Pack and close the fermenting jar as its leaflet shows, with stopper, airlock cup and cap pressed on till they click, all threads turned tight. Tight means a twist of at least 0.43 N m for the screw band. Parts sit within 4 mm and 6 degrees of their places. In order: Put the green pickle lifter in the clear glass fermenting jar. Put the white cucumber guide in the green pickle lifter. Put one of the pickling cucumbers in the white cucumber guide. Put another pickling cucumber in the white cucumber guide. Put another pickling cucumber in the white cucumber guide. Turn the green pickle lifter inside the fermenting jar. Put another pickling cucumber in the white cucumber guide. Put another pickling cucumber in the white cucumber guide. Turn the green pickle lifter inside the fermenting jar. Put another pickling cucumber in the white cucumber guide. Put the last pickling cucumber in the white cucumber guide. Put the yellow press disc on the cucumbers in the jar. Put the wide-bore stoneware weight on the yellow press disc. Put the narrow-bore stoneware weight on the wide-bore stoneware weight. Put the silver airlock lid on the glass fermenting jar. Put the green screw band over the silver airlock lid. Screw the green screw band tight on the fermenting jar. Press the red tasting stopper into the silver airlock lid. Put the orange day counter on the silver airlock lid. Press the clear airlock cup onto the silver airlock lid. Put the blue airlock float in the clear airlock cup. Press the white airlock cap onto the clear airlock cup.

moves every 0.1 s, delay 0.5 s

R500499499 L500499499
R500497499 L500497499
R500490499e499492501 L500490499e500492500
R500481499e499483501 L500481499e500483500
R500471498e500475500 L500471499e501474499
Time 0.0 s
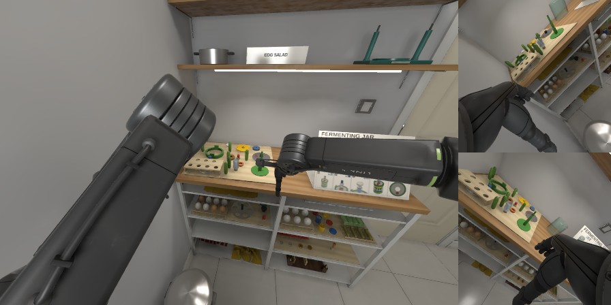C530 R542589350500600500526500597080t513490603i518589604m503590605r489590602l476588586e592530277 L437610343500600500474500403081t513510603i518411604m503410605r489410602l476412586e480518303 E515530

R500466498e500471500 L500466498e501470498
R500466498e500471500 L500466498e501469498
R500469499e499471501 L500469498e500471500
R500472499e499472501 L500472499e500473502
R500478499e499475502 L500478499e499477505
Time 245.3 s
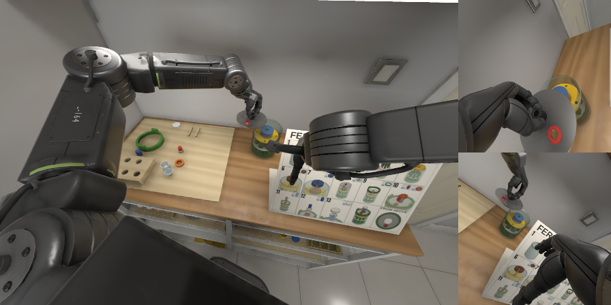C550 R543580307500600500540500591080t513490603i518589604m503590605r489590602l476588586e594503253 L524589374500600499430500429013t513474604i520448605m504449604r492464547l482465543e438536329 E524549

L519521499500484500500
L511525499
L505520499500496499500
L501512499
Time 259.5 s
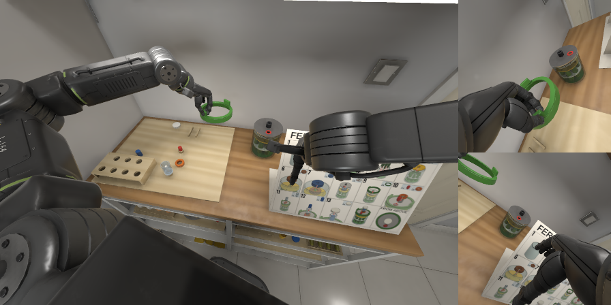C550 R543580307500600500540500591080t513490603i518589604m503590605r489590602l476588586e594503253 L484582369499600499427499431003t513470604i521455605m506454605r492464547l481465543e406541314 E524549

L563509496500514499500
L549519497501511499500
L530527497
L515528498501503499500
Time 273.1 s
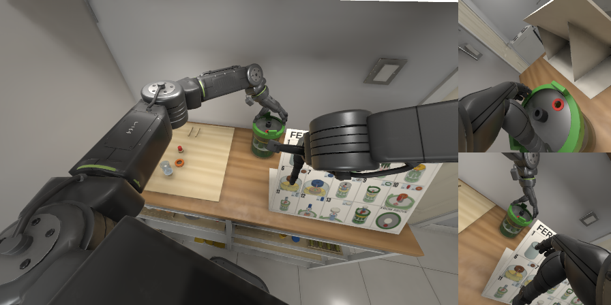C550 R543580307500600500540500591080t513490603i518589604m503590605r489590602l476588586e594503253 L541600375501600500401501514081t513520599i518402599m503402601r489401597l476404579e463553332 E524549

L498497498500448500500
L499498498500441499500m500499499
L499499497500437499500
L499499497500436498500
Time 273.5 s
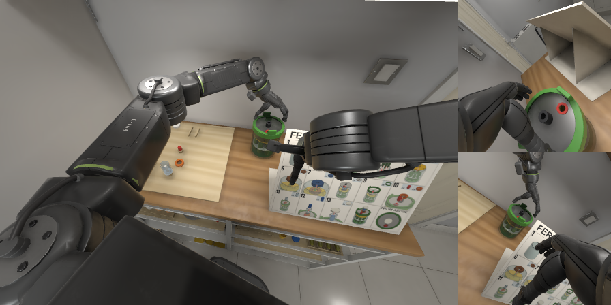C550 R543580307500600500540500591080t513490603i518589604m503590605r489590602l476588586e594503253 L541595375500600500400500502081t513519599i518402599m504404602r489401597l476404579e460549332 E524549

L499498497501435499500e529465489
L500498498501435499500
L500498498502435500500e547482488
L500498499502435500500
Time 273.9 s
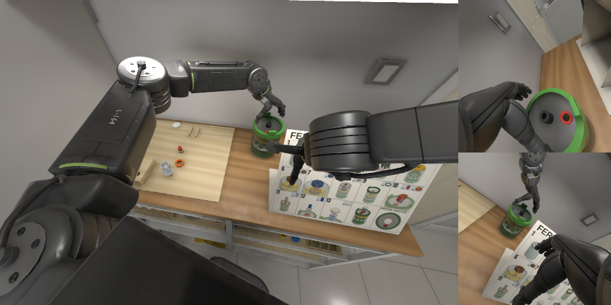C550 R543580307500600500540500591080t513490603i518589604m503590605r489590602l476588586e594503253 L541595375498600500411498454081t512519599i518402599m504402600r489401597l476404579e455541332 E524549

L500498498502435501500e556499486
L500498497501441501500e555503485
L500499496501450501500
L500499496501467501500
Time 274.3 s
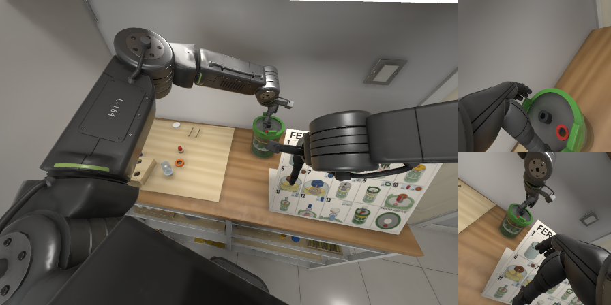C550 R543580307500600500540500591080t513490603i518589604m503590605r489590602l476588586e594503253 L540595375500600498468498405081t512519599i518402599m504402600r489401597l476404579e464529328 E524549

L500499497500481501500
L499499497500492500500
L499499498
hold
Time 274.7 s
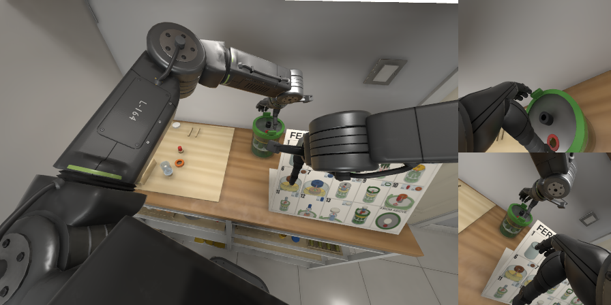C550 R543580307500600500540500591080t513490603i518589604m503590605r489590602l476588586e594503253 L540595375500600499524499403081t512519599i518402599m504402600r489401597l476404579e476528325 E524549

hold
L499508499500497500500
L499516499500495500500
L499520498500495500500
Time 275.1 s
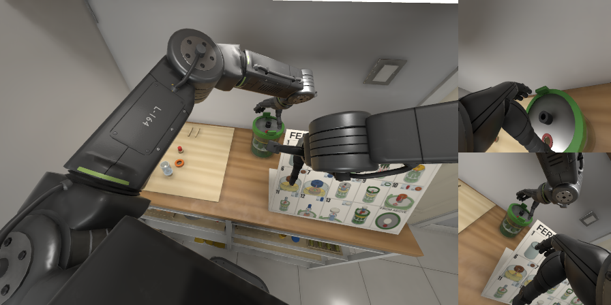C550 R543580307500600500540500591080t513490603i518589604m503590605r489590602l476588586e593503253 L540595374500600500545500411081t512519599i518402599m504402600r489401597l476404579e483529323 E524549

L500518498500498500500
L500512499500504500500
L499507499500510500500
L499504499500518500500e489495503
L499504500500525500500
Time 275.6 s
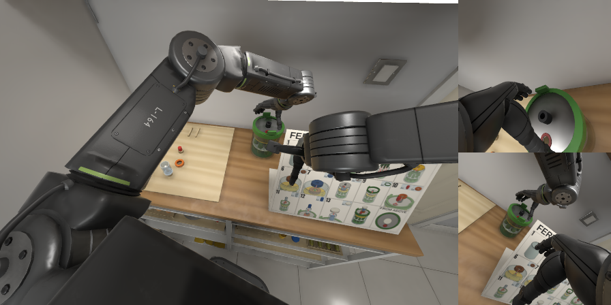C550 R543580307500600500540500591080t513490603i518589604m503590605r489590602l476588586e594503253 L540597374500600500548500412081t512519599i518402599m504402600r489401597l476404579e485532323 E524549

L499503500499534500500e470497510
L499503501499543500500
L499503501499549500500t501500500m502501502
L499503500499552499500
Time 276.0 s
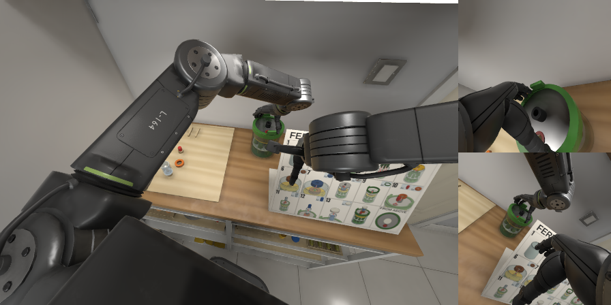C550 R543580307500600500540500591080t513490603i518589604m503590605r489590602l476588586e594503253 L540601374500600500546500411081t512519599i518402599m503401599r489401597l476404579e484533324 E524549

L499503500498553499500
L500503500498554500500e461511509
L500503500498554500500m501503502
L500503500499553500500
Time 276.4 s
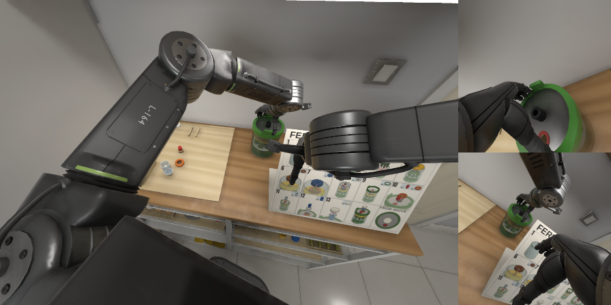C550 R543580308500600500540500591080t513490603i518589604m503590605r489590602l476588586e594503254 L541601375499600501517501401081t512520598i518402599m502401599r489401597l476404579e477531326 E524549

L501503500499553499500m501504502
L501504500499553500500i501500500
L501504500499553500500m501505502
L501504500499552500500i501500499
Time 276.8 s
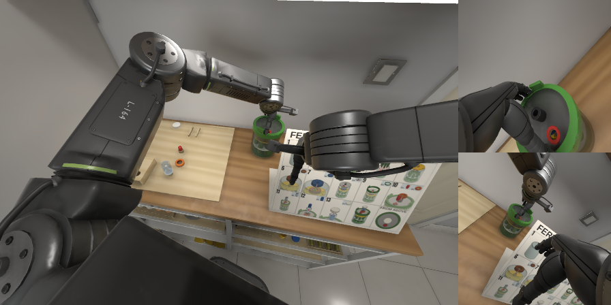C550 R543580308500600500540500591080t513490603i518589604m503590605r489590602l476588586e594503254 L541601375499600501456500410081t513520598i517402599m503399599r489401597l476404579e462533330 E524549

L501504499499547500500
L501503498499540500500i501499499
L501503498499532500500t499500500e522519501
L500502498499525501500t499499500i501497498m500503501
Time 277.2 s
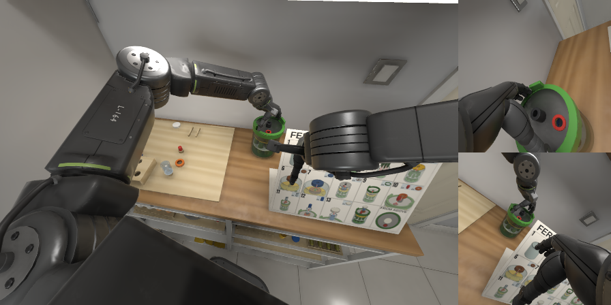C550 R543580308500600500540500591080t513490603i518589604m503590605r489590602l476588586e594503254 L541601375500600501419500441081t513520598i517402599m504400600r489401597l476404579e456539332 E524549

L500498498499516501500t499495502i500499500m500502501
L500492498t499490504i500502501m500503501
L500484498500502501500t499488504i500505502m500504501
L499478498500496501500
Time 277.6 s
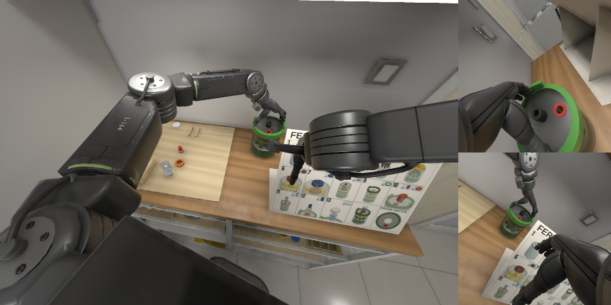C550 R543580307500600500540500591080t513490603i518589604m503590605r489590602l476588586e594503253 L541601376501600501401501487081t513520598i518403599m504401600r489401597l476404579e457550333 E524549

L499481498500485501500t500507497i500498500m500498499
L499488498500473500500e484481500
L499495498500459500500e480472498
L498498498500449500500e484461495
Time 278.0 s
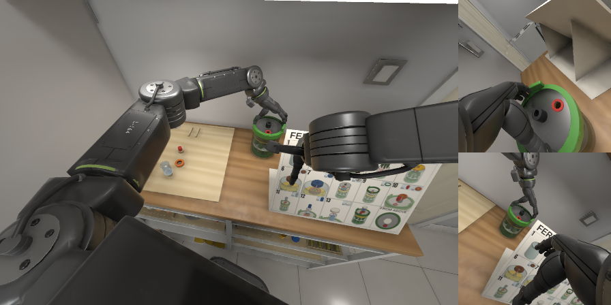C550 R543581307500600500540500591080t513490603i518589604m503590605r489590602l476588586e594503253 L541601375501600500400501508081t513517599i518401598m504402600r489401597l476404579e461553332 E524549

L498498497500442499500
L498498497500439499500
L499498497500437499500
L499498498501436499500
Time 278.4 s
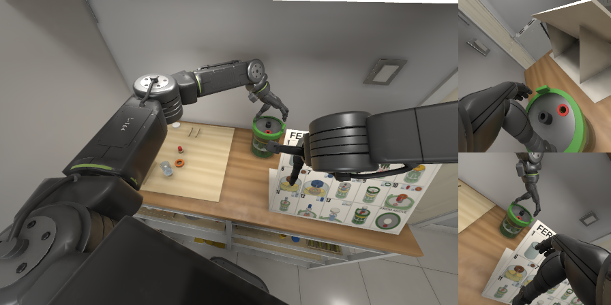C550 R543580307500600500540500591080t513490603i518589604m503590605r489590602l476588586e594503253 L541595375499600500400500492081t513517599i518402599m504402600r489401597l476404579e457546332 E524549

L500499498501436499500e537483491
L500498499502437499500
L500498498502443500500
L500498498502451500500
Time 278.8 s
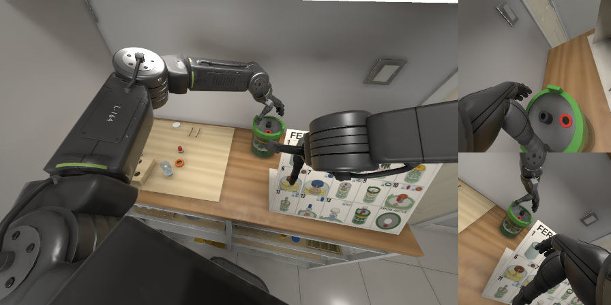C550 R543580307500600500540500591080t513490603i518589604m503590605r489590602l476588586e594503253 L541595375499600499422499437081t513519598i517401599m504402600r489401597l476404579e457532330 E524549

L500499497501467501500
L500500497500481501500
L499500498
hold
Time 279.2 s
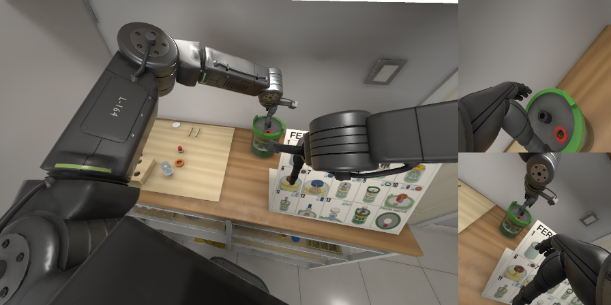C550 R543580307500600500540500591080t513490603i518589604m503590605r489590602l476588586e594503253 L540595375500600499470499405081t513519598i517401599m504402600r489401597l476404579e465528328 E524549

hold
hold
L500508499
L499515499
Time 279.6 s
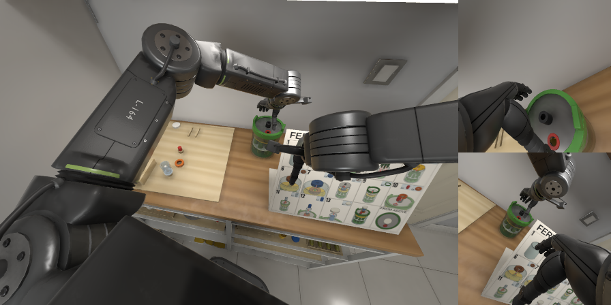C550 R543580307500600500540500591080t513490603i518589604m503590605r489590602l476588586e593503253 L540595375500600500512500401081t513519598i517401599m504402600r489401597l476404579e474528326 E524549

L499519499
L499517499500501500500
L499513499500505500500
L499507499501510500500
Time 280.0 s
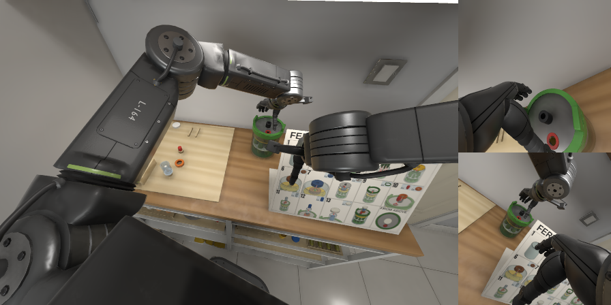C550 R543580307500600500540500591080t513490603i518589604m503590605r489590602l476588586e594503253 L540595374500600500515500401081t513519598i517401599m504402600r489401597l476404579e475529326 E524549

L499504499500517499500
L499503500500524499500m501500501e483498504
L500503500499533500500
L500503501499541500500
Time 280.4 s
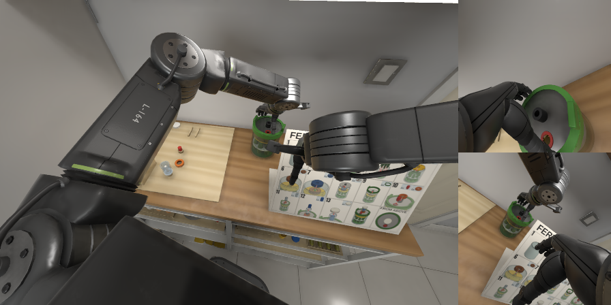C550 R543580307500600500540500591080t513490603i518589604m503590605r489590602l476588586e594503253 L540601374500600500514500401081t513519598i517401599m504402599r489401597l476404579e475532327 E524549

L500503500499547500500m501500502
L500503500499549500500
L500503500499550500500
L500503500499551500500t499500500m502502502
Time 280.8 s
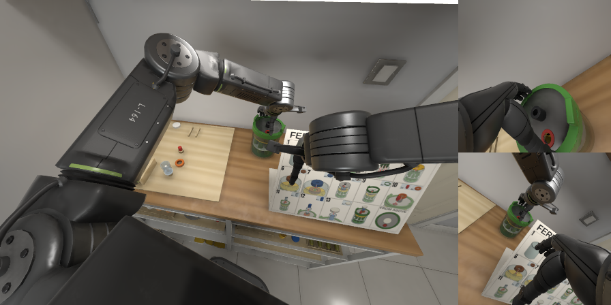C550 R543580307500600500540500591080t513490603i518589604m503590605r489590602l476588586e594503254 L540601375500600501497501400081t513519598i517401599m503401599r489401597l476404579e472532328 E524549

L500503501499551500500m502503502
L500503501499551500500m502504502
L501503500499551500500
L501502499499551500500m502505502
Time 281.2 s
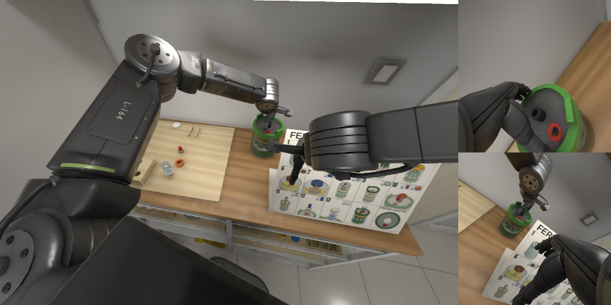C550 R543580308500600500540500591080t513490603i518589604m503590605r489590602l476588586e594503254 L541601375499600501446501416081t513520598i517401599m502399600r489401597l476404579e461534330 E524549

L501503498499551500500i501501500e519535502
L501503498498550500500
L501503497498545500500m502505502
L501502496499538500500m501506501
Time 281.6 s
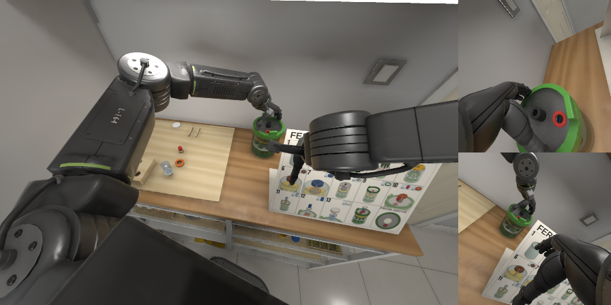C550 R543580307500600500540500591080t513490603i518589604m503590605r489590602l476588586e594503253 L541601375499600501411500455081t513520598i517401599m503400600r489401597l476404579e455543332 E524549

L500502496499530500500
L499501496500523500500t501500500
L499496497500516500500m502506502
L499491497500509501500
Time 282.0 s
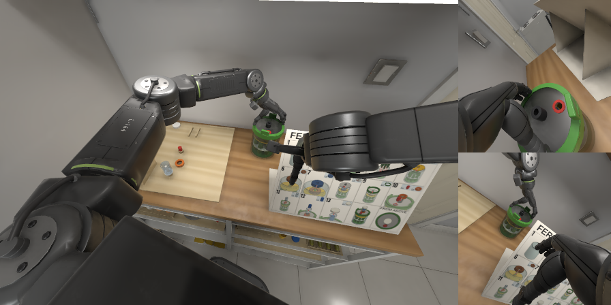C550 R543580307500600500540500591080t513490603i518589604m503590605r489590602l476588586e594503253 L541602376500600501400500499081t512520598i518402599m504400600r489401597l476404579e458551333 E524549

L499483498500502501500t501499501
L498478498500495501500
L498482498500483500500m499498499
L498488499500470500500m499496499e466484505
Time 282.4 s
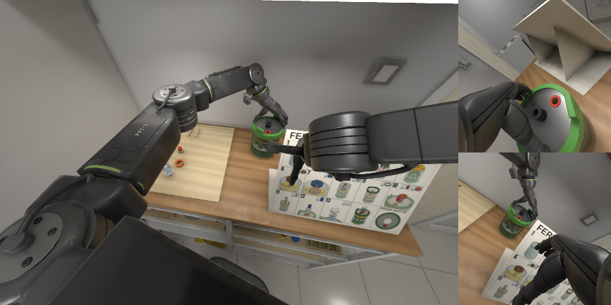C550 R543581307500600500540500591080t513490603i518589604m503590605r489590602l476588586e593503253 L541602375501600500405501532081t512520598i518402599m503400600r489401597l476404579e469555331 E524549

L498495499500455500500
L498497498500443500500t500500499
L498499497500435499500i499500500
L499499496500431498500
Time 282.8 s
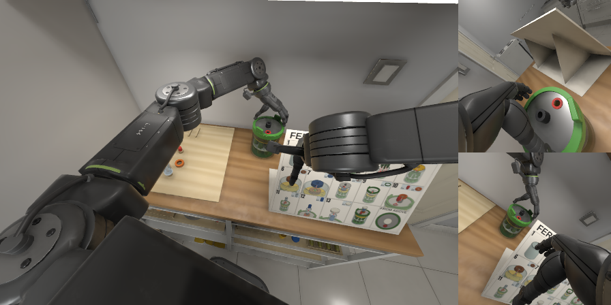C550 R543580307500600500540500591080t513490603i518589604m503590605r489590602l476588586e594503253 L541597375500600500405500532081t513519599i518402599m505406601r489401597l476404579e470553331 E524549

L499499495500430497500e507448489
L499498496501430497500
L499498497501430498500e532469489
L499498499502429499500
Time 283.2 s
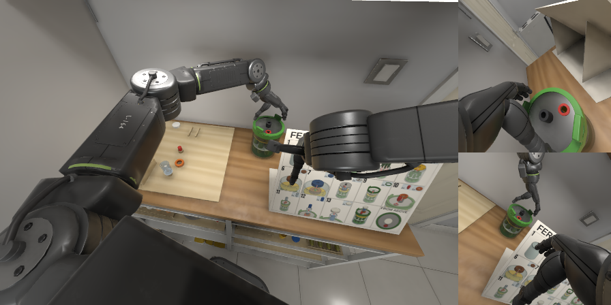C550 R543580307500600500540500591080t513490603i518589604m503590605r489590602l476588586e594503253 L541595376497600500403497477081t513519598i518402599m504402601r489401597l476404579e457544332 E524549

L500498499502428500500
L500498499502429500500
L500498498502436501500e557505486
L500498497501446501500
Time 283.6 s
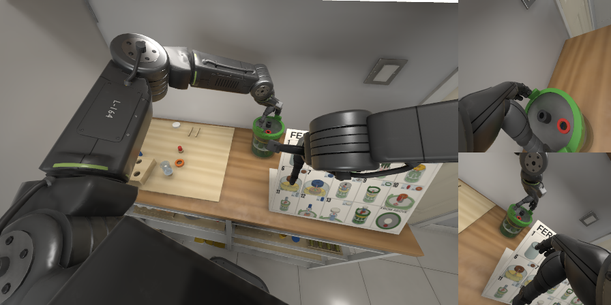C550 R543580307500600500540500591080t513490603i518589604m503590605r489590602l476588586e594503253 L540596375499600498443498418081t513519598i517402599m504402601r489401597l476404579e460530329 E524549

L500498496501463501500
hold
hold
hold
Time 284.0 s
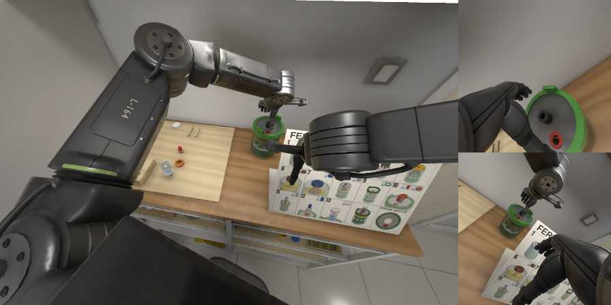C550 R543580307500600500540500591080t513490603i518589604m503590605r489590602l476588586e594503253 L540596375501600499514499401081t513519598i517402599m504402601r489401597l476404579e474529326 E524549

hold
hold
L500508499
L500516499
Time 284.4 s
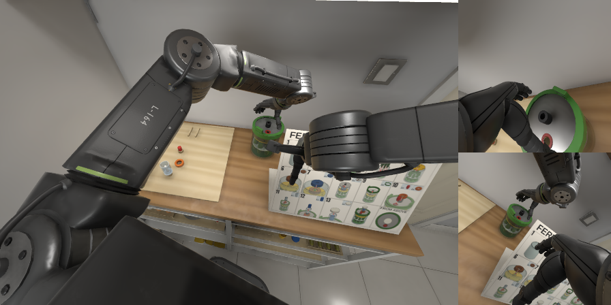C550 R543580307500600500540500591080t513490603i518589604m503590605r489590602l476588586e593503253 L540595374501600500543500410081t513519598i517402599m504402601r489401597l476404579e482530324 E524549

L499520499
L499517499
L499512499500505500500
L499507499500511500500e495499502
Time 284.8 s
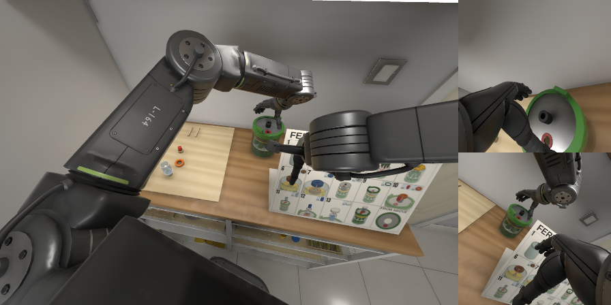C550 R543580307500600500540500591080t513490603i518589604m503590605r489590602l476588586e594503253 L540595374500600500544500410081t513519598i517402599m504402601r489401597l476404579e483530323 E524549

L499504499500519500500m500499500
L499504500499526500500
L499504501499536500500e467502512
L499503501499545500500t502501500
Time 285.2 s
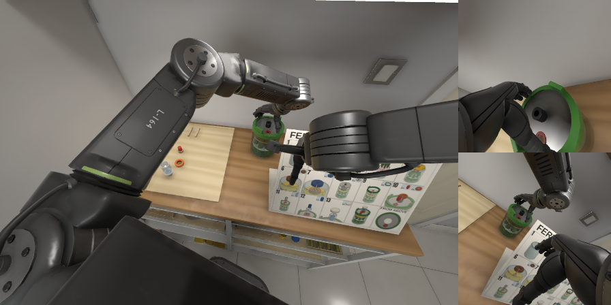C550 R543580307500600500540500591080t513490603i518589604m503590605r489590602l476588586e594503253 L540601374500600500544500410081t513519598i517402599m504402601r489401597l476404579e483533324 E524549

L499503501499551499500t503501500m501501501
L499503501498554499500
L500503500498555499500t500501500m502502501e459508509
L500503500498555500500m502502502
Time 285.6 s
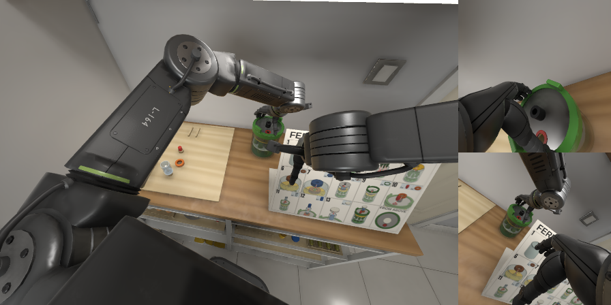C550 R543580308500600500540500591080t513490603i518589604m503590605r489590602l476588586e594503254 L540602375499600501521501402081t513519598i517402599m502401599r489401597l476404579e479531326 E524549

L500503500499555500500t498500500m502503502
L500503500499555500500t497499501
L500503500499555499500m502505503
L501503500499555499500t499499500
